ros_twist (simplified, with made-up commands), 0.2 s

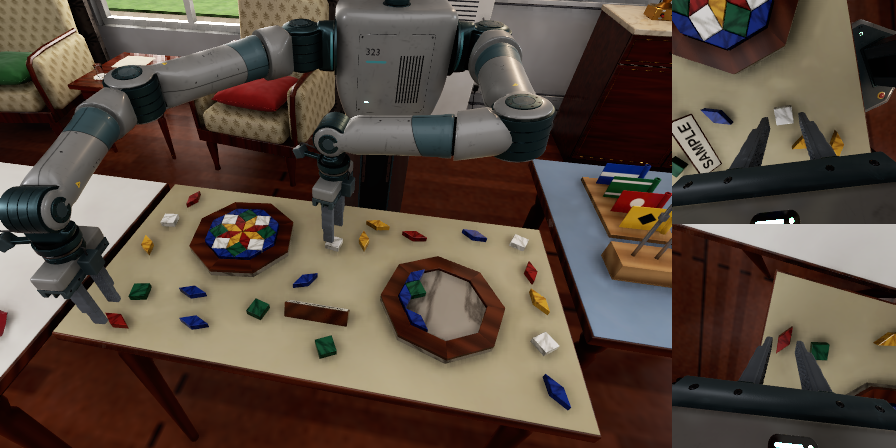R 680 -606 57, 0 0 -100, -100 7 0, 40. L 447 -154 58, 0 0 -100, -93 36 0, 51. Base. Camera 1113 -145 695, -73 0 -68, -1 100 1

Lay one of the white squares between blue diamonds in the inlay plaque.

right_twist: {linear: {x: 0.001, y: 0.008, z: 0.005}, angular: {x: 0.00, y: 0.00, z: 0.00}}
right_gripper: {position: 0.040}
left_twist: {linear: {x: -0.001, y: 0.007, z: 0.000}, angular: {x: 0.00, y: 0.00, z: 0.00}}
left_gripper: {position: 0.051}
cmd_vel: {linear: {x: 0.000, y: 0.000}, angular: {z: 0.00}}
